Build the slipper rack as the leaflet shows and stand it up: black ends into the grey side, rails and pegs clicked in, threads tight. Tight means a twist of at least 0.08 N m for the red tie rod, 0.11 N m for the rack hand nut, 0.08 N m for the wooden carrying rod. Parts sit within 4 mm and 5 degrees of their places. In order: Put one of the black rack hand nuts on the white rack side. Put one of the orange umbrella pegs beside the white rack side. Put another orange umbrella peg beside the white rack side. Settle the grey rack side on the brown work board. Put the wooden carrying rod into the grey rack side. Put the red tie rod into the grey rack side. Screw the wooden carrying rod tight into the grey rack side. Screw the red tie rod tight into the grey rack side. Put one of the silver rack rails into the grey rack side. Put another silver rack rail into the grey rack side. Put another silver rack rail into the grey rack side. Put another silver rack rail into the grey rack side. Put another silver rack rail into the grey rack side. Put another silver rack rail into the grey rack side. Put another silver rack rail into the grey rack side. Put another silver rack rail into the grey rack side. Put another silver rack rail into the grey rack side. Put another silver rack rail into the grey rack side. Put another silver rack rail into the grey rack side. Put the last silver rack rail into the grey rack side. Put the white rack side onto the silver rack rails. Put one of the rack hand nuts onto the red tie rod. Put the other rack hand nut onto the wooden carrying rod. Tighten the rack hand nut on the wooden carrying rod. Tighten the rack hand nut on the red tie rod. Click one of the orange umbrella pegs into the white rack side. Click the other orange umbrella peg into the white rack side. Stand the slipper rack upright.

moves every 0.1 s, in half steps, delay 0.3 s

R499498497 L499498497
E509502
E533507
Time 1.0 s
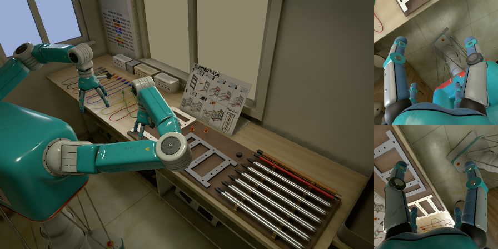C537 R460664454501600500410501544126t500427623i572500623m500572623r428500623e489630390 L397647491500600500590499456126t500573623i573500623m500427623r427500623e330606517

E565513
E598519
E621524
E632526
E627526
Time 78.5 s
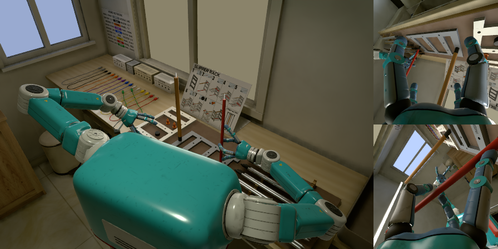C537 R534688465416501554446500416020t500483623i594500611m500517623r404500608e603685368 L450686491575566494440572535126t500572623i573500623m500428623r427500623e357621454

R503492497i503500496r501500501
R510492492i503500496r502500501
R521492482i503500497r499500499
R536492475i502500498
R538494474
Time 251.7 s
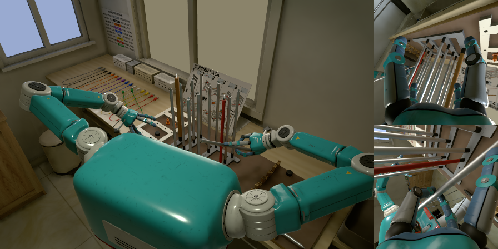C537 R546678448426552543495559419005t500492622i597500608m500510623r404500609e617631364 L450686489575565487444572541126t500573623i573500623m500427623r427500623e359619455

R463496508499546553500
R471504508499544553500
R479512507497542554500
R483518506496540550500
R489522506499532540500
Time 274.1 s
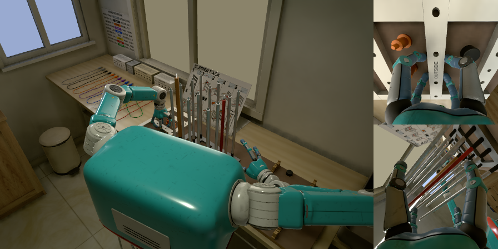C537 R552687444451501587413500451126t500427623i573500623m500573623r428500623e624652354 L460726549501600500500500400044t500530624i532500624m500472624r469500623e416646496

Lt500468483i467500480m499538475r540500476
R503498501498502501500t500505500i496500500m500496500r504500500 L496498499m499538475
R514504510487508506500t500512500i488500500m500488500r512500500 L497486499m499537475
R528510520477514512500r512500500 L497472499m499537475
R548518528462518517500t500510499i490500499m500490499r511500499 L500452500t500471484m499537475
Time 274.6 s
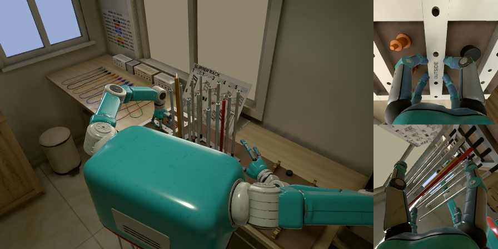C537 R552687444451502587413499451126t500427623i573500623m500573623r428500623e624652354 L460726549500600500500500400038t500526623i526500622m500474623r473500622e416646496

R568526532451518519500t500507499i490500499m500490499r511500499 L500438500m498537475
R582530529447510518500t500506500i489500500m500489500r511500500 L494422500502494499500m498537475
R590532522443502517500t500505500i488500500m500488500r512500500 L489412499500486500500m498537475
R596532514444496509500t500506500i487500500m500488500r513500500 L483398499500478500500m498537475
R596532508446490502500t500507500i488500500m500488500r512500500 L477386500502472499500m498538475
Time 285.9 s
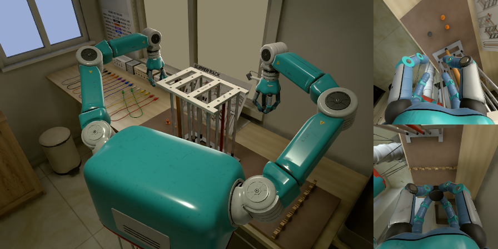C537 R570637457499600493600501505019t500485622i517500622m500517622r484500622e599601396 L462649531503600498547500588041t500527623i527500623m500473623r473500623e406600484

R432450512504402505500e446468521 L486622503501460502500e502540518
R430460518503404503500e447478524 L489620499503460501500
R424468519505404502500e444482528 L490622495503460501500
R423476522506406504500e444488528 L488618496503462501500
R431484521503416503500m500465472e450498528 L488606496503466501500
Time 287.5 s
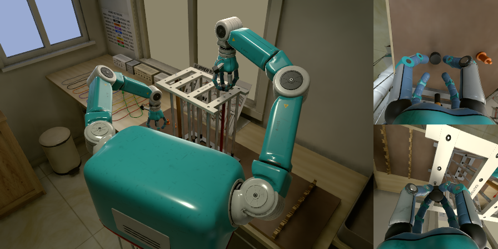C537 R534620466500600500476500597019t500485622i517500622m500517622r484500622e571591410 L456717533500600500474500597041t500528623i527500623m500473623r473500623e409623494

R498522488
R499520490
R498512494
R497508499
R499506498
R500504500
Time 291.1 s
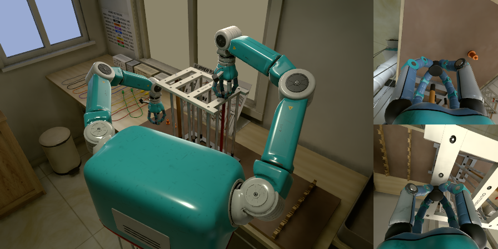C537 R534627465500600500476500597019t500484622i517500622m500517622r484500622e575593410 L457704534498600497461502592019t500517621i517500622m500484622r484500622e409618492

L522378501497458503500
L521378499499458503500
L523376494499458503500
L524378490501456502500
L526382485503454501500
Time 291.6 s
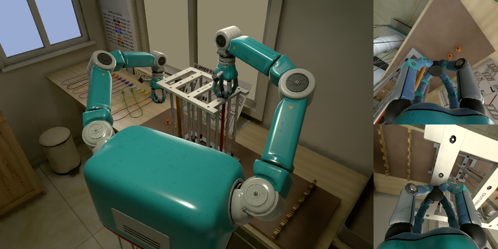C537 R534627465500600500476500597019t500484622i517500622m500517622r484500622e575593410 L463671535497599491429504570019t500517621i517500622m500484622r484500622e415605488

L532384476506454500500
L538388468508454499500
L546398455509450501500e531448462
L553416444509450501500
L554438441507458502500
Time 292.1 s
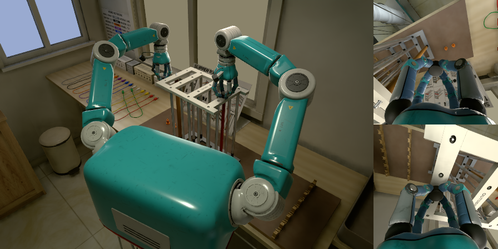C537 R534627465500600500476500597019t500484622i517500622m500517622r484500622e575593410 L470639532500600491406503535019t500517621i517500622m500484622r484500622e422593483

L547462446505464502500
L533486461505476502500
L521500474503486501500
L509504489
hold
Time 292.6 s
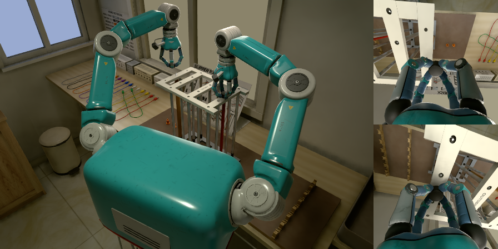C537 R534627465500600500476500597019t500484622i517500622m500517622r484500622e575593410 L484619518501600498400501493019t500517621i517500622m500484622r484500622e430582473

L497500499
hold
hold
L499498498
hold
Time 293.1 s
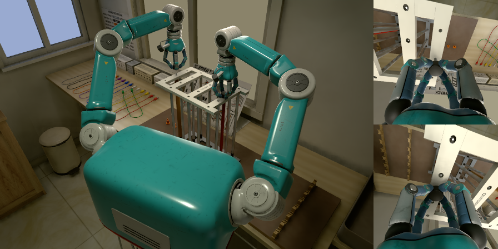C537 R534627465500600500476500597019t500484622i517500622m500517622r484500622e575593410 L487620515500600499401500487019t500517621i517500622m500484622r484500622e431581472

hold
L501510496
L502522495
L501520497
L499514498
L499508498
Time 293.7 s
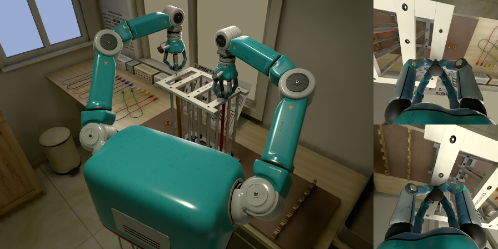C537 R534627465500600500476500597019t500484622i517500622m500517622r484500622e575593410 L487622515500600499401500487019t500517621i517500622m500484622r484500622e430581472

L499506498
hold
L500502500i466501474r533501475
hold
L497498497
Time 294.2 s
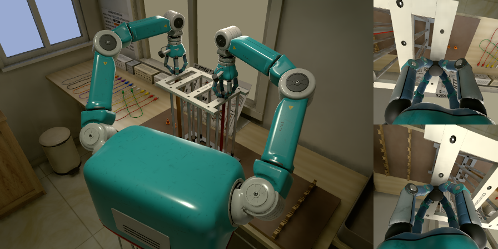C537 R534627465500600500476500597019t500484622i517500622m500517622r484500622e575593410 L487626515500600499401500487019t500517621i517500622m500484622r484500622e429581473

L498496494
L500496494
L502496495
L503496497t500476483i466501474r533501475
L502496499i466501474r533501475
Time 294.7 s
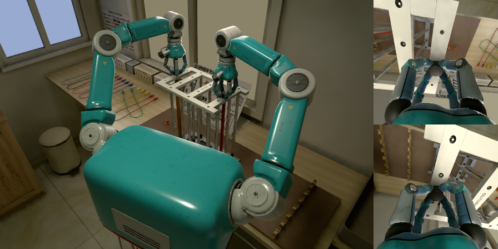C537 R534627465500600500476500597019t500484622i517500622m500517622r484500622e575593410 L487626515500600499401500487019t500517621i517500622m500484622r484500622e429582473

L500496500i466501474r533501475
L499500498i466501474r533501475
L499504498i466501474r533501475
Li466501474r533501475
Li466501475m500534475r533501476
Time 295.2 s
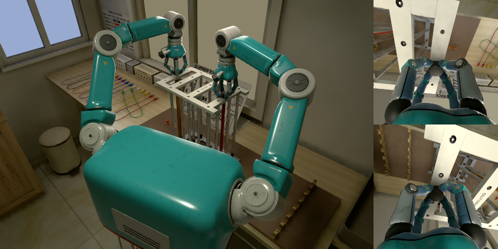C537 R534627465500600500476500597019t500484622i517500622m500517622r484500622e575593410 L487626515500600499401500487019t500516621i517500622m500484622r484500622e429582473

Li466501475r533501476
Li466501474r533501475
Rt500522486i468500476m499466474r532500478 L501500496t500477485i468501477m500532477r531501478
Rt500520488i471500479m499469477r529500481 Lt500479487i471502480m500529480r529502481
R499500498500508500500t500518490i473500482m499471480r526500484 L501502497501508502500t500481489i473502483m500527483r526502483
R499502496500548500500t500517491i474500484m499473482r525500485 L501502497500550500500t500482490i475502484m500525485r525502485
R499502496500592500500t500516491i476500485m499474483r524500486 L501502497500594500500t500483490i476502485m500524486r523502486
R497502497499614498500t500515492i477500486m499475484r523500487e487476487 L501504497498614501500t500484491i477502486m500523487r523502487
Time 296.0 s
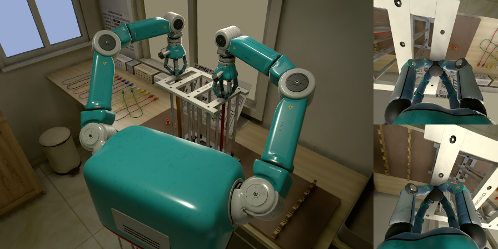C537 R534627465500600500476500597019t500484622i517500622m500517622r484500622e575593410 L487627515501600500401501487019t500517621i517500622m500484622r484500622e428582473

R497502497497618499500m499475485r522499488 L501504497498616501500i477502487m500522487r522502488
R497502497498618501500i478499487m499476485 L501502497498618501500i478502487m500522488r521502488e498516513
R497500499500618500500t500514492m499476485 L501502497498618501500i478502487r521502488
R497500499499620498500m499476485r521499488e480474486 L503502497498620501500t500485492i478502488m500521489r521502489
R496502499499618498500m499476485 L503504497498618501500i478502488r520502489
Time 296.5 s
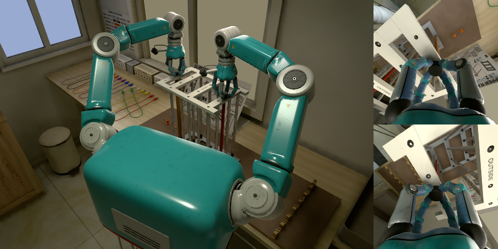C537 R533627465500600500554500584020t500484622i517500622m500517622r483500622e573588407 L487627515500600500422500562020t500517622i517500622m500484622r483500622e427585476

R496502499500618500500t500514493i479499488m499477486r521499488 L503502497500618500500i478502488r520502489
R496500499500616500500i479499488m499476486r521499488e478478486 L503502497497620499500i478502488r520502489
R496500501500618500500i479499488m499476486 L503504497497620499500i478502487r520502489
R498500501500618500500i479499488m499476486 L503502497500618500500i478502487m501521488r520502489
R498500501500618500500i479499488m499476486e470480487 L503502497498618501500i478502487r520502489e501512508
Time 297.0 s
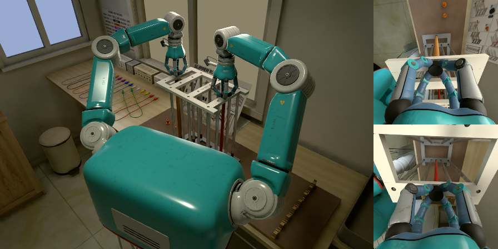C537 R533627465500600500599500489020t500484622i517500622m500517622r483500622e569583404 L487627515500600500521500598020t500517622i517500622m500483622r484500622e426589480

R498502501499618498500i479499488m499477486 L503502497497618499500i478502487m501522488r520502489
R498500501501618497500i479499488m499477486 L502502495497620499500i478502488m501522488r520502489
R498500501499618498500i479499488m499477486r520499489e466482488 L503502497498620501500i478502488m501522488r520502489
R500500500500620500500i479499488m499477486r520499489 L503502497498620501500i478502488m501522488r520502489
R500500500502618499500i479499488m499477486r520499489 L502502495497618499500i478502488m501522488r520502489
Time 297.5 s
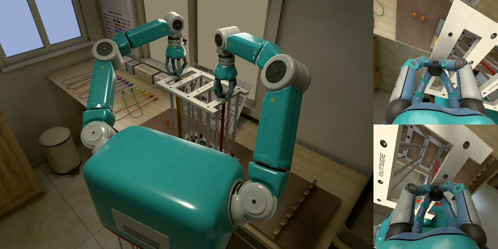C537 R533627465500600500535500406020t500484622i517500622m500517622r484500622e562577400 L487627515500600500597500525020t500517621i517500622m500483622r484500622e425593483

R500500500501618497500i479499488m499477486r520499489e486496496 L503502497497618499500i479502488m501522488r520502489
R500500500499618498500i479499488m499477486r520499489e498502501 L503502497498618501500i479502488m501522488r520502489e500512506
R502500499500618500500i479499488m499477486r520499489e500500500 L503502497498620501500i479502488m501522488r520502489e500500500
R501500497500616500500i479499488m499477486r520499489e499500498 L501502496498618501500i479502488m501522488r520502489
R501500497500618500500i479499488m499477486r520499489e499500498 L501502497498620501500i479502489m501522488r521502489e499508504
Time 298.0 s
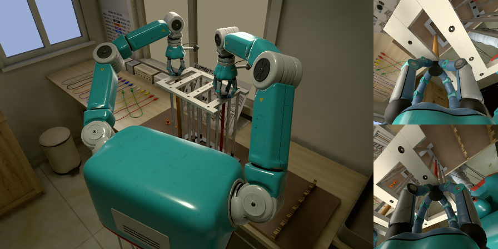C537 R533627465500600500431500428020t500484622i517500622m500517622r484500622e555573397 L487627515500600500565500424020t500517621i517500622m500483622r483500622e425598485

R501500497499610498500i479499488m499477486r520499488e497498499 L501502497498612501500i479502489m501522488r520502489
R501500497499568498500i479499488m499477486r520499488 L501502497498570501500i479502489m501522488r521502489
R501500497500524500500i479499488m499477486r521499488 Li479502488m501522488r521502488
Ri479499488m499477486r520499489 Li479502488m501522488r521502488
Rt500514492i479499488m499477486r520499489 Li479502488m501522488r521502488
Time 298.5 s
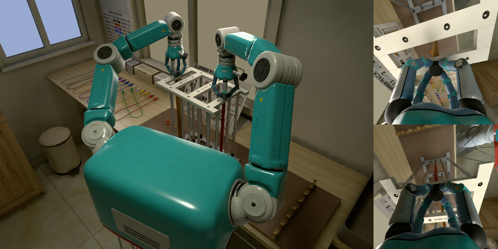C537 R534627465500600500404500528020t500484622i517500622m500517622r484500622e554573397 L487627515500600501462501408020t500517622i517500622m500483622r483500622e425599486

R500498500t500511494i484499491m499482490r516499492 Lt500489494i484502492m501517491r516502492
R497494499t500504499i494500498m500494498r506500498 L503496497t500496499i494501498m500506498r506501498
R497488499500490500500t500499500i501500500m500501500r499500500 L503490497500494500500t500501500i501500500m500499500r499500500e504486492
R497486499500450500500t500498500i502500500m500502500r498500500 L503490497500452500500t500502500i502500500m500498500r498500500e501478485
R497486497501406502500t500497499i503500499m500503499r497500499 L501490496500406500500t500503499i503500499m500497499r498500499e502478487
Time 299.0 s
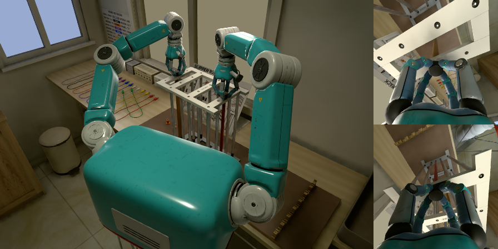C537 R534627465500600500408500538020t500484622i517500622m500517622r483500622e554572397 L487627515500600500453500412020t500517622i517500622m500483622r483500622e425599486

R499490498501386502500t500497499i503500499m500504499r496500499 L501490496502386499500t500503499i504500499m500496499r497500499e501482489
R499494498501384502500t500495499i506500500m500506500r494500500 L499492498502384499500t500505500i506500501m500494500r496500499e501484489
R499496498501384502500t500495500i505500501m500505501 L497496499502382499500t500504501m500494500r496500500
R499496498500384500500i503500501 L497496499502382499500i504500501
R499498498500384500500 L499496498502384499500m500498501
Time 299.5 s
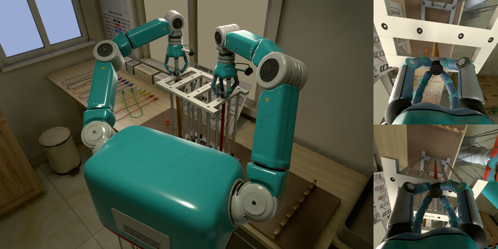C537 R533625465500600500405500469029t500479622i521500622m500521622r479500622e558575399 L487626515500600500520500402029t500521622i520500621m500478622r477500623e426595483

R499498498501382502500 L499498498500382500500t500501501e502484489
R499498498501384502500 L499498498501384502500
R499498498500384500500 L499496498503384501500m500501500
R499498498500382500500 L499496496502382499500
R497498499501384502500e517518511 L497498497502382499500e502482487
